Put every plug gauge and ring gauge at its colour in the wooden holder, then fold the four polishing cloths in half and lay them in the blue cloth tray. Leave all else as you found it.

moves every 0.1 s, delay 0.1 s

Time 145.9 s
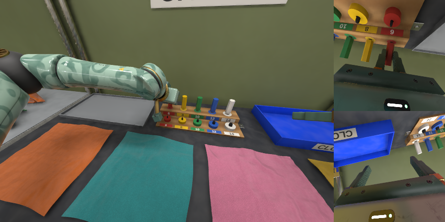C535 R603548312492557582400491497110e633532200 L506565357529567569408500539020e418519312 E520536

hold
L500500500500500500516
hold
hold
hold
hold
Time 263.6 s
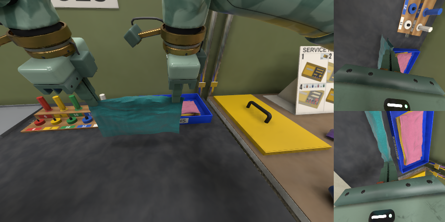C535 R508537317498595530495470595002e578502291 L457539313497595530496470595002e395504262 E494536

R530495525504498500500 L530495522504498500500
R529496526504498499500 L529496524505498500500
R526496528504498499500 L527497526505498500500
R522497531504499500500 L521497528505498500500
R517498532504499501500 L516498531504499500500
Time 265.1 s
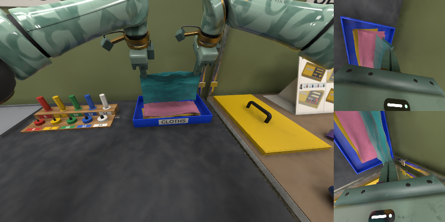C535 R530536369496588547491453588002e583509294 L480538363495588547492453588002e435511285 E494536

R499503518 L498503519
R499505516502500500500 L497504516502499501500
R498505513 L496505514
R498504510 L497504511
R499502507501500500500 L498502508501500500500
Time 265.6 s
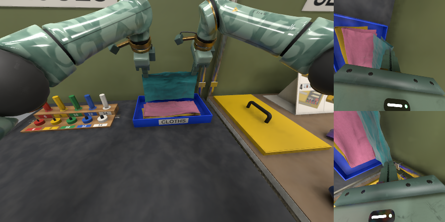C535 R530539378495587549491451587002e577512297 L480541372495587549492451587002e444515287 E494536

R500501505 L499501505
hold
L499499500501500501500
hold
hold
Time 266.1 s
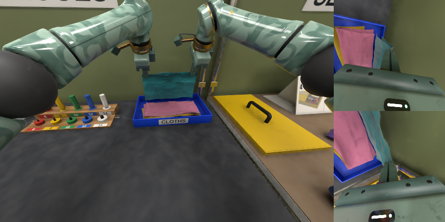C535 R529540380495587550491450586002e575513298 L479541374495586550492450586002e447516287 E494536

hold
hold
hold
hold
hold
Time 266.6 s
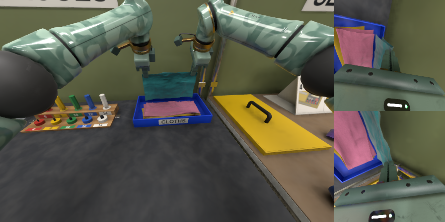C535 R530540380495587550492450586002e575513298 L479541374495586550492450586002e447516287 E494536

hold
hold
hold
hold
hold
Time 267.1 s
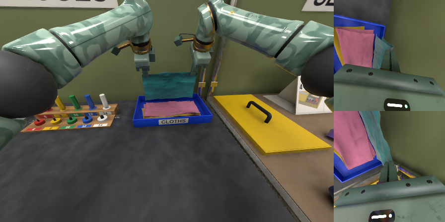C535 R530540380495587550492450586002e575513298 L479541374495586550492450586002e447516287 E494536

hold
R500500500 L500501499
R500502499 L500503499
R501505498 L500505499
R501507498 L500506498
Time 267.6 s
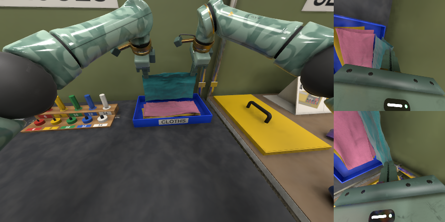C535 R530541380495587550492450586002e575514298 L479543374495586550492450586002e446517288 E494536

R500508497 L499508497
R500509496e508509501 L499509496
R501509493 L500509493
R502509490 L501509490
R502509488 L501509488
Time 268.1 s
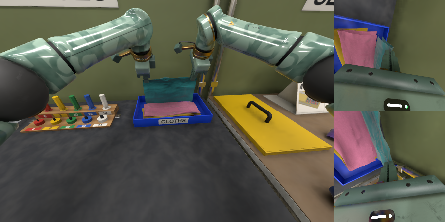C535 R530546378495587550492450586002e579517298 L480547372495586550492449586002e441519288 E494536

R501510487 L501510487
R501511487 L500511487e484500498
R501511486 L500511486e485499498
R502511486 L501510486
R502512486 L501511486
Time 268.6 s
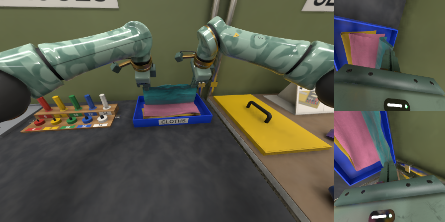C535 R530552371495586550492450586002e587520297 L480554365495586550492449586002e431520288 E494536

R501512487 L501511487
R502511486 L501511486
R502510486 L501511486
R502511486 L501511486
R501511487 L501510487
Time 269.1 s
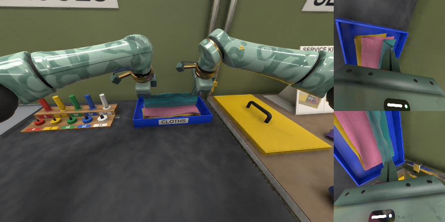C535 R531558364495586550492450586002e592522296 L481560358495586550492449586002e426521287 E494536

R501511487 L501510487
R501510487 L501510488
R501509489 L501509489
R501508490499500500500 L501508489499500500500
R501508490 L501508490
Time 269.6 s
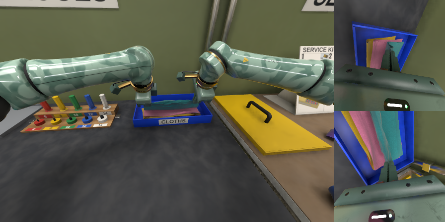C535 R532565358495587549492450586002e597525294 L481566352495587550492450586002e422523286 E494536

R501508490 L501508490
R501508490 L500508490499500500500
R501506491499500500500 L500507491
R501505493 L501505493
R501504495 L501503495
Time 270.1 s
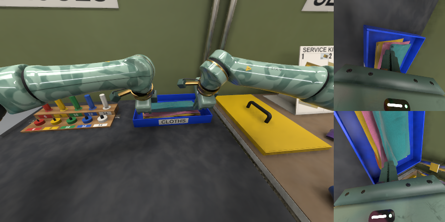C535 R532568353495587549492451587002e599527293 L482570347495587549492451587002e420524286 E494536

R501502496 L500502496
hold
R500500499
R500500499
hold
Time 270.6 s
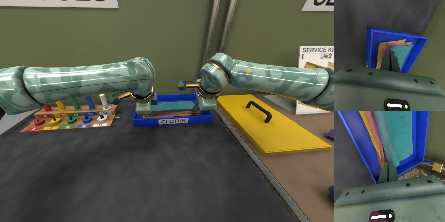C535 R532570352495587548492451587002e600527293 L482571346495587549492451587002e419524286 E494536

R500499499500500500515 L500499499500500500515
R500498499
R500497499 L500498499
hold
hold
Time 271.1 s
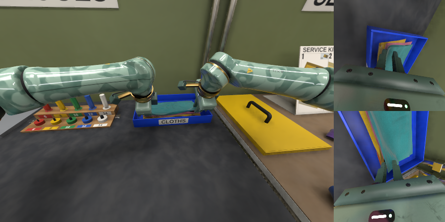C535 R532569352495587548492452587017e600527293 L482571346495587548492451587017e419524286 E494536

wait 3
R500497499 L500497499
R500495498 L500495497
R500493496 L500493496
R501491494 L501491495
R501486493 L501486493
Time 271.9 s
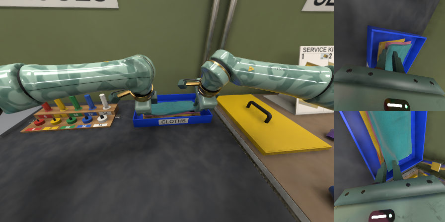C535 R532568351495587548492452587017e600526293 L482569346495587549492451587017e419523286 E494536

R500480492500500500503 L501481492
R501473491 L500474491
R502469489499500500518 L500470489499500500521
R506469480498500500500 L499468480498500500500
R510471471497500499524 L497470470496500499540
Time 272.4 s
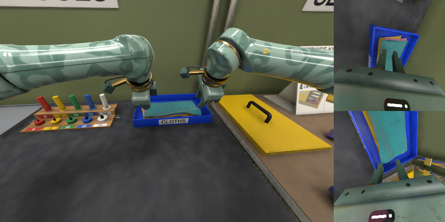C535 R533555346495588548492452587038e602518289 L482557340495588548492452587034e419513282 E494536

R512472464495500499500 L495471463495500499524
R513474461494500500524 L495473461495500500527
R514476460494501500500 L495475460494500500500
R514477461494500499516 L495475460494500500516
R512479466495500499500 L495478465495500500500
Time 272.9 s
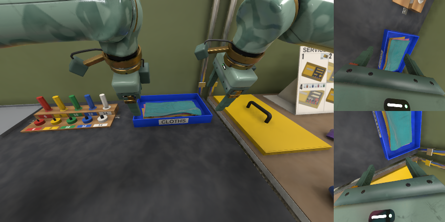C535 R540542329496591541492459591086e608512282 L480543323496591541492459591086e414502275 E494536

R510482471496500499508 L496482471496499499508
R507487479497500500500 L498487478496500500500
R505491485497500500500 L498490484497500500500
R503496492 L499495492
R501498497
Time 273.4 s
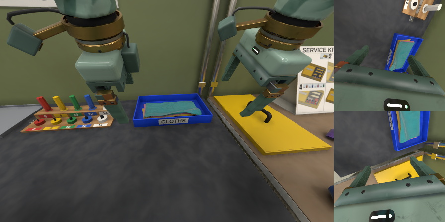C535 R545534315496594534491465593110e612507275 L478534309497594535491465593110e411494267 E494536

hold
L500499499
hold
hold
hold
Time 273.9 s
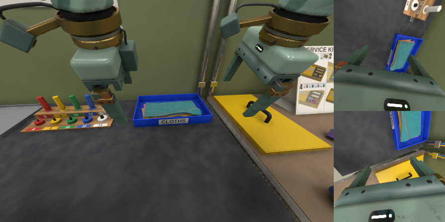C535 R545533315497594534491466594110e612507275 L478534308496594534491465593110e411494267 E494536

hold
hold
hold
hold
hold
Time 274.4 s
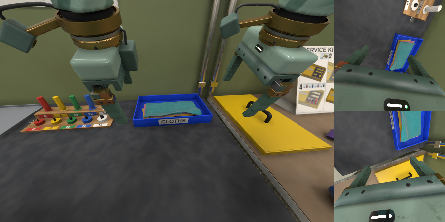C535 R545533315497594534491466594110e612507275 L478534308496594534491465593110e411494267 E494536

hold
hold
hold
hold
hold
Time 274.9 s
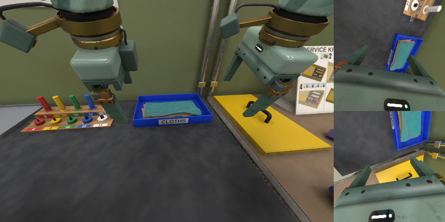C535 R545533315497594534491466594110e612507275 L478534308496594534491465593110e411494267 E494536

done
